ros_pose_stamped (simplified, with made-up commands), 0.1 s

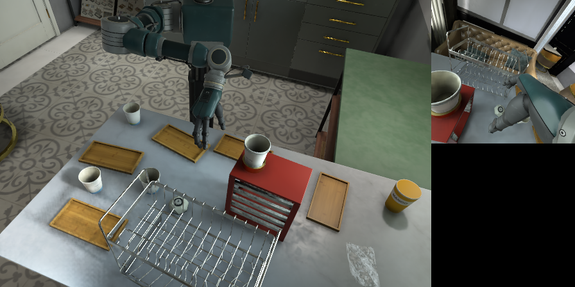R 612 39 319, 23 18 -96, 81 -58 8, 95, tips 15 -8 124, 24 102 125, 6 102 125, -10 40 66, -21 39 60. Base. Camera 1241 6 947, -69 5 -73, 2 100 5
pose: {position: {x: 0.6118, y: 0.0386, z: 0.3192}, orientation: {x: -0.876, y: -0.458, z: -0.145, w: 0.028}}
gripper: {position: 0.0948}
thumb: {thumb_x: 0.0146, thumb_y: -0.0077, thumb_z: 0.1243}
index: {index_x: 0.0239, index_y: 0.1017, index_z: 0.1253}
middle: {middle_x: 0.0061, middle_y: 0.1025, middle_z: 0.1252}
ring: {ring_x: -0.0096, ring_y: 0.0400, ring_z: 0.0656}
little: {little_x: -0.0213, little_y: 0.0393, little_z: 0.0596}
base: {forward: 0.0000, left: 0.0000, turn_left: 0.000}

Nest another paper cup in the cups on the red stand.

pose: {position: {x: 0.6055, y: -0.0069, z: 0.2844}, orientation: {x: -0.901, y: -0.404, z: -0.157, w: 0.018}}
gripper: {position: 0.0947}
thumb: {thumb_x: 0.0146, thumb_y: -0.0072, thumb_z: 0.1245}
index: {index_x: 0.0238, index_y: 0.1014, index_z: 0.1254}
middle: {middle_x: 0.0059, middle_y: 0.1024, middle_z: 0.1253}
ring: {ring_x: -0.0097, ring_y: 0.0404, ring_z: 0.0657}
little: {little_x: -0.0212, little_y: 0.0394, little_z: 0.0597}
base: {forward: -0.0001, left: 0.0000, turn_left: 0.000}
